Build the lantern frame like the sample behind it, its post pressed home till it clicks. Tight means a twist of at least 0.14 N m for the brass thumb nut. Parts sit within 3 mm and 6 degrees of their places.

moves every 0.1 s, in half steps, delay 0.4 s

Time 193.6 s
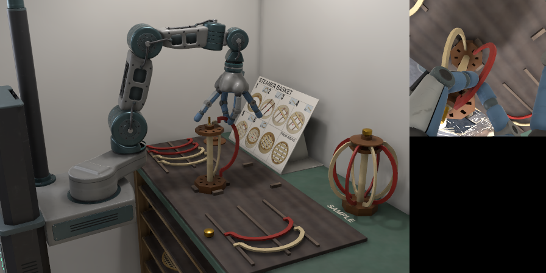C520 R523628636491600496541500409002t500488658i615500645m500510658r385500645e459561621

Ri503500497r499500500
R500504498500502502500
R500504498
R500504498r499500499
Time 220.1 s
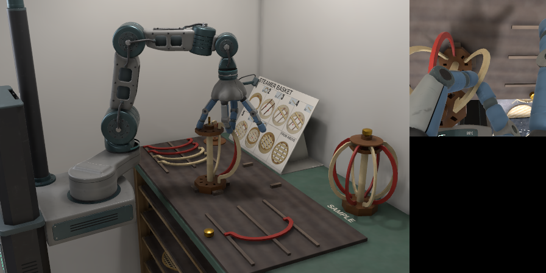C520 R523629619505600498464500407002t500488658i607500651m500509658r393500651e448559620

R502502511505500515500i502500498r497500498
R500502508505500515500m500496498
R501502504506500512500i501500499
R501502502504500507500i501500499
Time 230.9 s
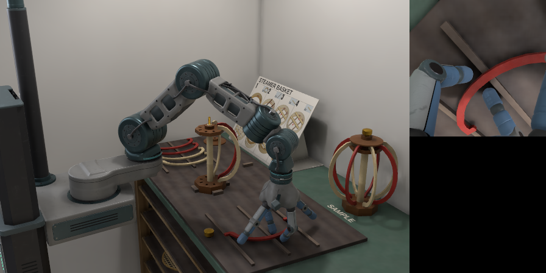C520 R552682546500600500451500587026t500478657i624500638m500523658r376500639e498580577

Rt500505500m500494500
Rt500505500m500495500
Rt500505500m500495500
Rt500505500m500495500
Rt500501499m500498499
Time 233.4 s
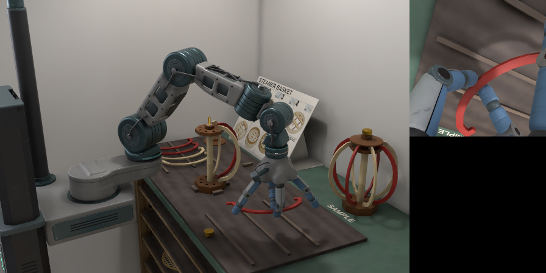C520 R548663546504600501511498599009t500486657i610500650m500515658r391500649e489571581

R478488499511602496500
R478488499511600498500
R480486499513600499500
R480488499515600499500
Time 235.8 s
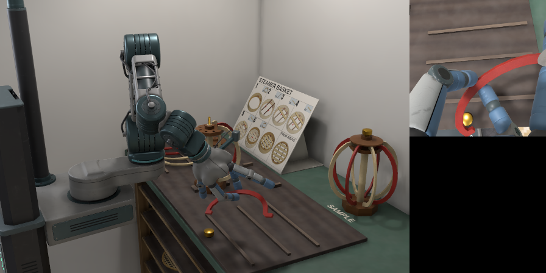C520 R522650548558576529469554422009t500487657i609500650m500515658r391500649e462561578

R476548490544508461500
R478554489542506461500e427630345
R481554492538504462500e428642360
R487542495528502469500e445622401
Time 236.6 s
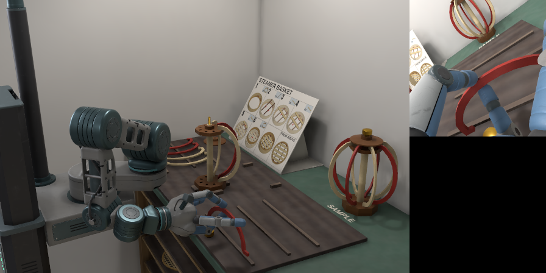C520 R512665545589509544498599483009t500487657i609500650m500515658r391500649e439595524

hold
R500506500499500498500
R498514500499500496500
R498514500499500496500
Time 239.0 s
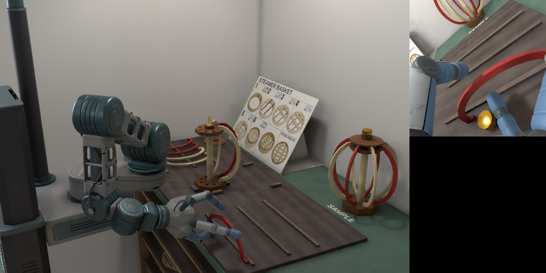C520 R510668545584534543474594477042t500471658i624500638m500532658r376500638e440589527

R503494507482504525500
R500496510482504525500
R500498518476506531500
R499500533466508541500
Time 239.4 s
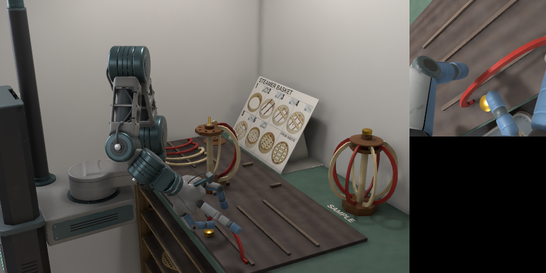C520 R509667547564572528439569462040t500470658i624500638m500530658r376500638e455566561

R494502542458510550500
R488506551454510549500
R486510552456510541500
R487516538467506527500e488506544
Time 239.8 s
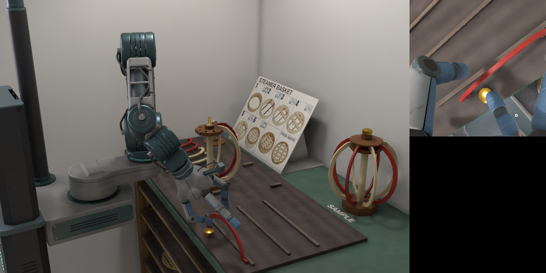C520 R509667549548587513424548456040t500471658i624500638m500530658r376500638e459561582

R493524521477502517500e506510518
R496528507
R502526499497500503500
R503516497
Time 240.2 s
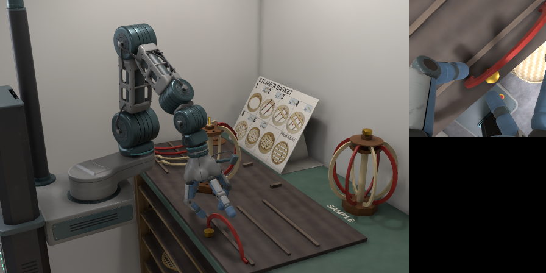C520 R506669559518597482412508453040t500470658i624500638m500530658r376500638e454559606

hold
hold
hold
R498502500
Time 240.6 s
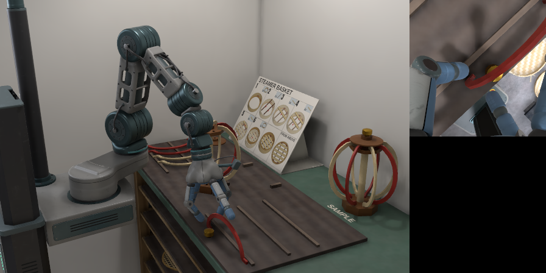C520 R505674560513596476411500454040t500470658i624500638m500530658r376500638e456560607

R496504499t500505500m500494500
R496502499500502500500
Rt500506500m500494500
R500500500t500506500m500494500
Rt500506500m500494500
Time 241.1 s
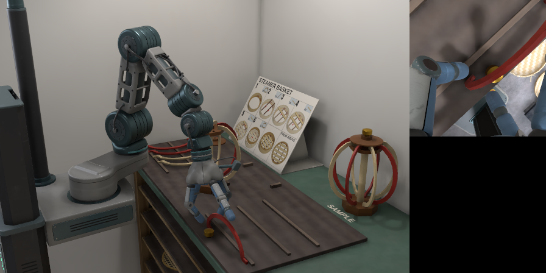C520 R505674560513596476412500453040t500471658i624500638m500530658r376500638e457560606

Rt500506500m500494500
Rt500506500m500494500
Rt500506500m500494500
Rt500506500m500494500
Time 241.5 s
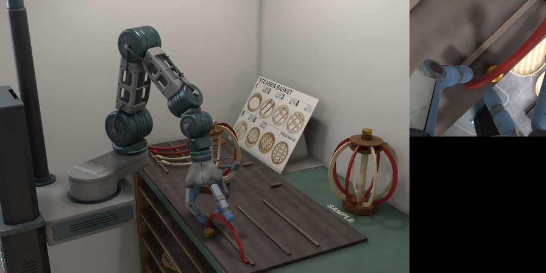C520 R505675560512596476411500454024t500478658i624500638m500522658r376500638e457560606

Rt500506500m500494500
Rt500506500m500494500
Rt500506500m500494500
Rt500503498m500495497r501500501
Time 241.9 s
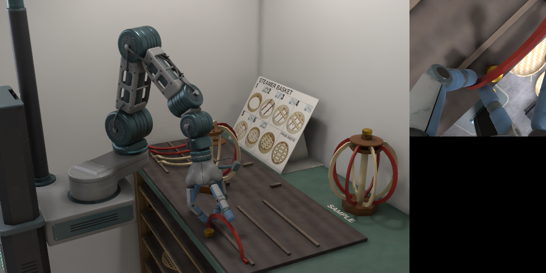C520 R505675560512596476411500454008t500487658i624500638m500514658r376500638e457560606

Rt500505495i497500503m500490493r504500503
Rt500506495i493500506m500489492r507500506
Rt500508496i493500506m500488494r507500506
Ri493500506m500489495r507500505
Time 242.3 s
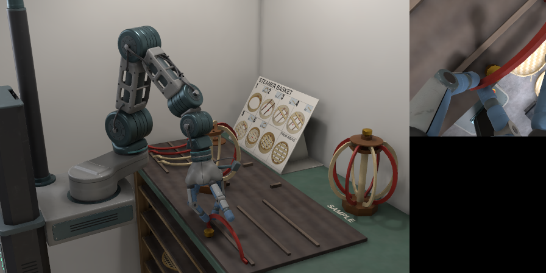C520 R505675560513596476411500454002t500491659i624500638m500512660r376500638e457560606

Rt500507497i493500505r507500505
Ri493500505r507500505
R500498500i493500505r507500505
R502488500503500503500i493500505r507500505
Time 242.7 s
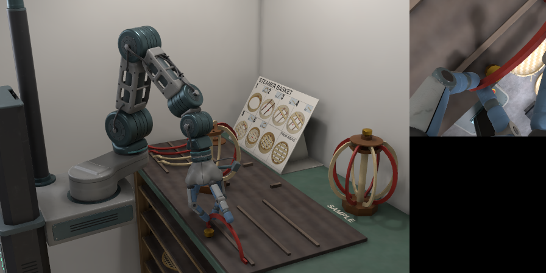C520 R505675560512596476411500454001t500491657i617500644m500511658r383500644e457560606

R502474500509500504500i493500505r507500504
R504450501517500508500i495500504r506500504
R505428503523500514500i497500502
R510414509525500514500i499500500r504500502
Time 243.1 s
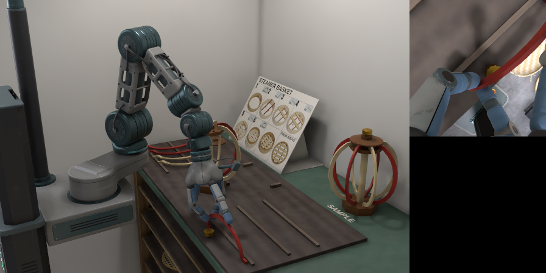C520 R505674560512596476411500454001t500491658i612500648m500511658r392500650e456560606

R511410513523502514500r500500499
R513418524518502510500
R516436528513502505500r502500501
R513460524r505500502
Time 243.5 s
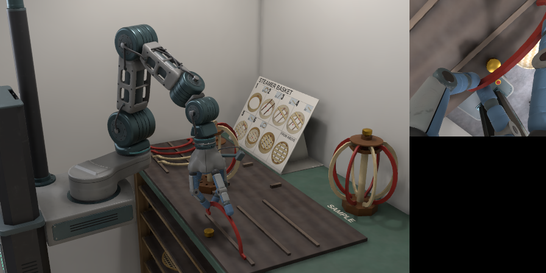C520 R506660561505599490411500454001t500491658i608500651m500511658r398500654e454559607

R510474517501502502500
R513472524
R517462533500502500500
R521452542500504498500
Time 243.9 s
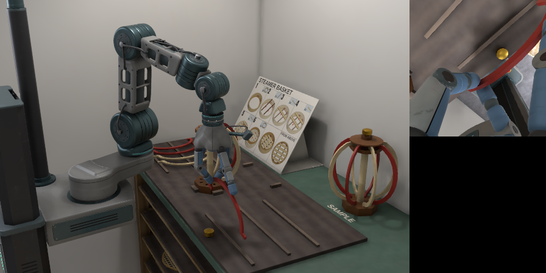C520 R509646566500600500411500455001t500491658i609500650m500511658r400500655e453559607

R523450542
R517462533502502500500
R510474521
R507474522
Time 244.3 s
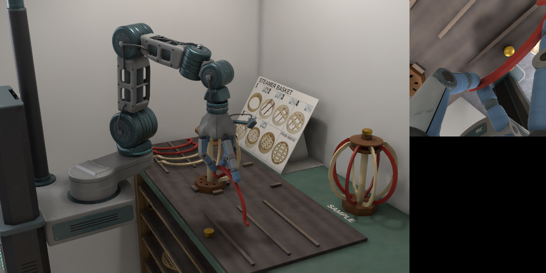C520 R512638573500600500410500457001t500491658i609500650m500511658r403500656e452559609

R506470534500500500500
R502464552
R497462565500502500500
R491464572
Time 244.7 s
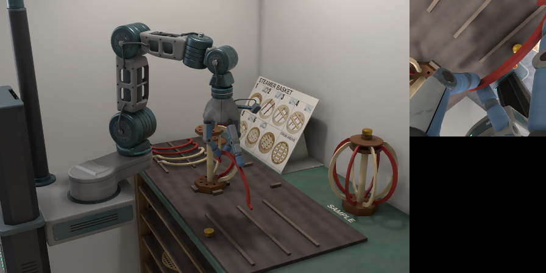C520 R515631579500600500409500458001t500491658i609500650m500511658r403500656e451559611

R487468573
R483472572
R483476572
R485480564
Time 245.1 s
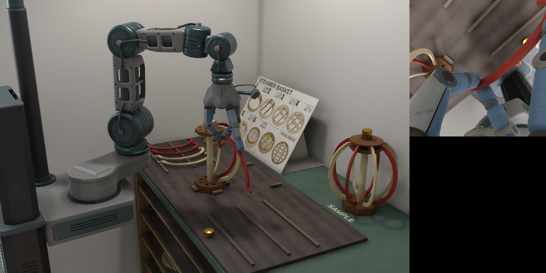C520 R515623592500600500409500459001t500491658i609500650m500511658r403500656e446558614

R487488555
R491496539
R494504525
R496512518
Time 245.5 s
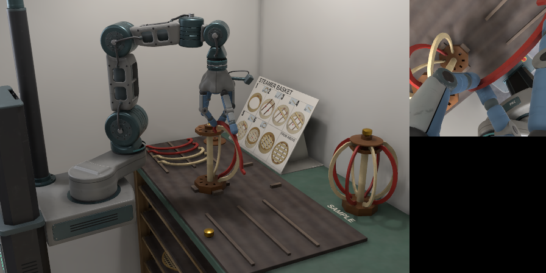C520 R512618606500600500409500459001t500491658i609500650m500511658r403500656e441558616

R497518514
R497518512m500488493
R498518508
R502514499
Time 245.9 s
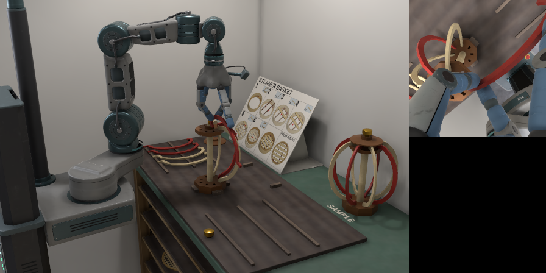C520 R510618613500600500409500459001t500491658i609500650m500511658r403500656e439558618

R507510489502500500500
R508510483
R506510485
R505510489
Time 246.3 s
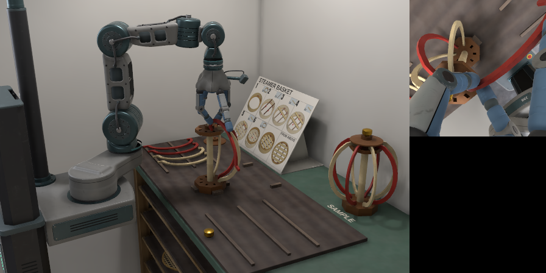C520 R510622616500600500409500459001t500491658i609500650m500511658r403500656e438558618

R505512489
R505514489502500500500
R504514491
R503510495
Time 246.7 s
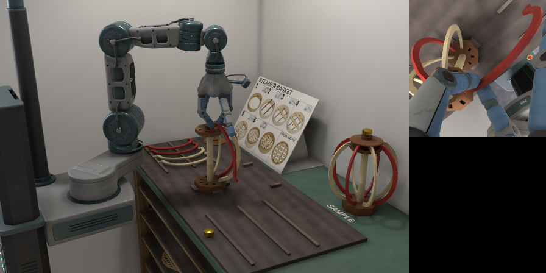C520 R511624613500600501409500459001t500491658i609500650m500511658r403500656e440558618

hold
hold
hold
R500504502496500499500t500505498i501500499m500490495r498500500
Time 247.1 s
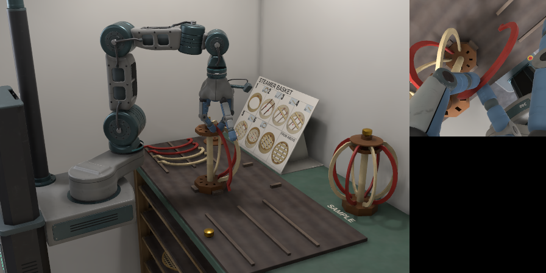C520 R512626611499600502409500459001t500491658i609500650m500511658r403500656e441558617

R499510504493500496500i503500498m500491496r496500498
R497512503491500496500t500504498i504500497m500492496r493500497
R500510500491500496500t500504498m500493497r492500496
R500510498491500496500i504500497r492500496
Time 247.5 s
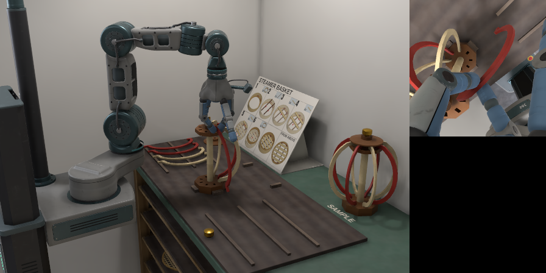C520 R512627611499600502409500459001t500491658i609500650m500511658r403500656e441558617

R500510500491500496500i504500497r493500496
R500502500i504500497m500494497r494500496
R500494500i504500497r495500497
R502490500r496500497
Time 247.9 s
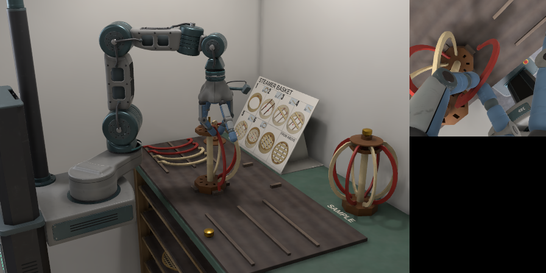C520 R512629611502600496409500459002t500490658i612500648m500511658r395500652e439558618

R501488502t500503499
R505494503505500503500r496500496
R509498506509500506500i501500499r495500496
R509500506513500507500t500504498
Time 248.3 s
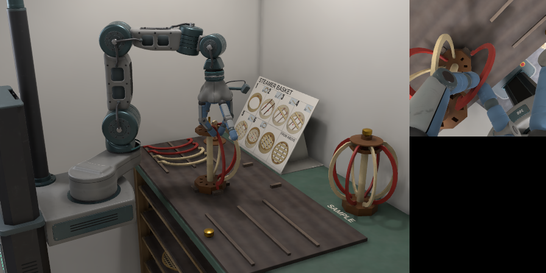C520 R512629611503600493409500459002t500490658i617500644m500511658r388500648e439558619

R506500508513500505500i501500499
R505500503510502502500
R504500501506500501500
R502500500504500501500
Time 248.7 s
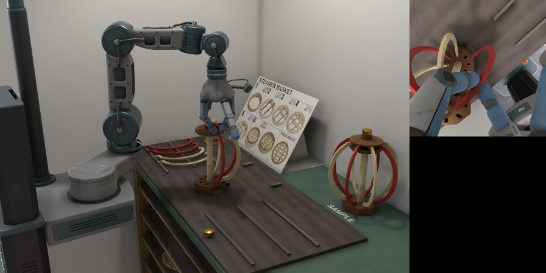C520 R513628612501600497409499459002t500490659i618500644m500511658r383500644e441558618

hold
hold
hold
R500502502
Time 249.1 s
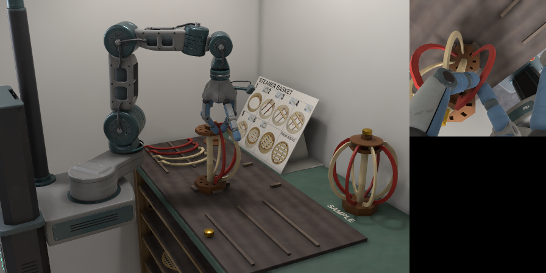C520 R514628613499600503409500459002t500490658i619500643m500511658r381500643e443559617

R498502501502500500500
R497502503
R497502503502500500500
R497502503502500500500
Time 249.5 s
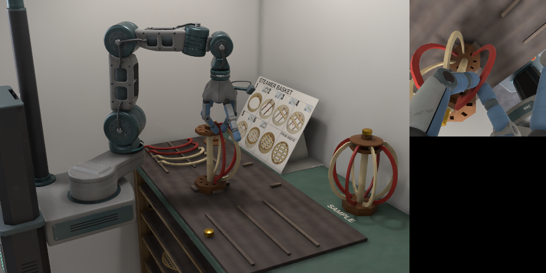C520 R514628613499600503409500459002t500490658i619500643m500511658r381500643e444559617

R497502503
R498502501502500500500
R498502501502500500500
hold
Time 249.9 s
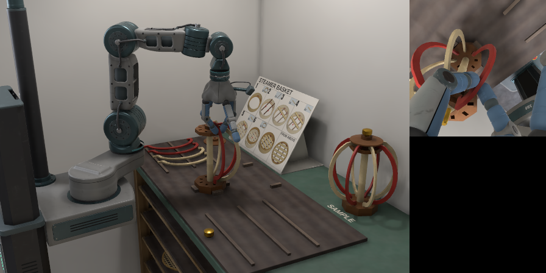C520 R514628614498600505409500459002t500490658i619500643m500511658r381500643e443559617

hold
hold
hold
hold
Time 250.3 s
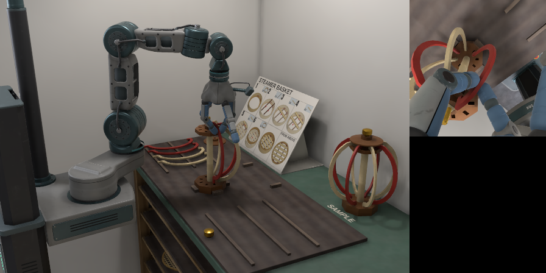C520 R513629614498600506409501460002t500490658i619500643m500511658r381500643e443559617

hold
R502500500
hold
R502500500
R502502500
R502506500
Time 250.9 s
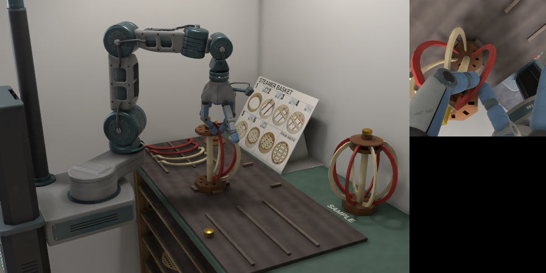C520 R513629614498600506409501460002t500490658i619500643m500511658r381500643e444559617

R500510500
R500508500
R500504500
hold
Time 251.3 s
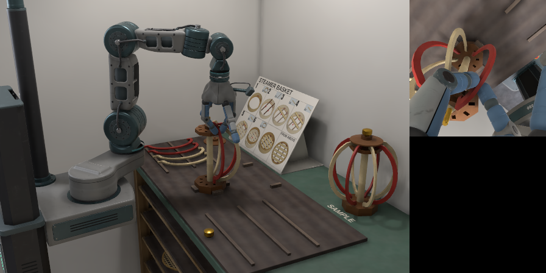C520 R514629614498600506409501460002t500490658i619500643m500511658r381500643e444559617

R499500498
R499500496
R499500494
R501500494
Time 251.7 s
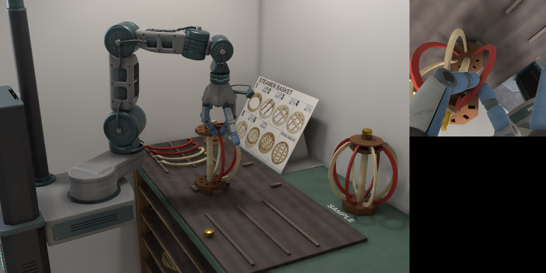C520 R514631614498600506409501460002t500490658i619500643m500511658r381500643e444559617

R501500496
hold
hold
R499504498
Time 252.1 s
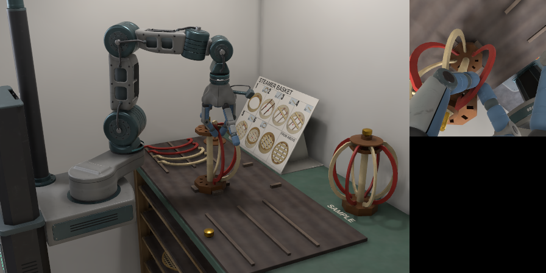C520 R514631614498600506409501460002t500490658i619500643m500511658r381500643e444559617

R499508498
R500508500
R500504500
hold
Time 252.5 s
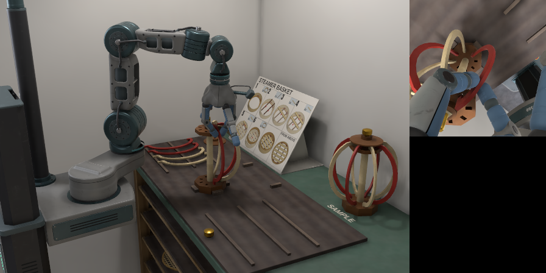C520 R514631613498600506409501460002t500490658i619500643m500511658r381500643e444559617

hold
R500504500
R500508500t500503498m500496498
Rt500501499m500499499
Rt500499500m500501500
